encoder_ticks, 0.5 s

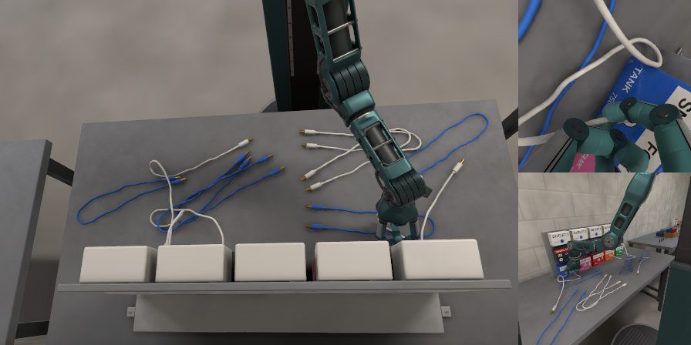R joints -24 22 66 6 -90 23, 547 192 808, 59 8 -80, 81 -5 59, 13, tips 0 30 106, 6 4 144, -7 4 144. Torso joints 745. Base. Camera 684 -51 1799, -33 -10 -94, 2 99 -11
1777,2302,2801,2119,1025,2311,13,0,30,106,6,4,144,-7,4,144,745,0,0,2048

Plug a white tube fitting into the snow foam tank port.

1776,2302,2807,2120,1020,2312,34,0,29,106,21,12,153,-21,12,152,745,0,0,2049
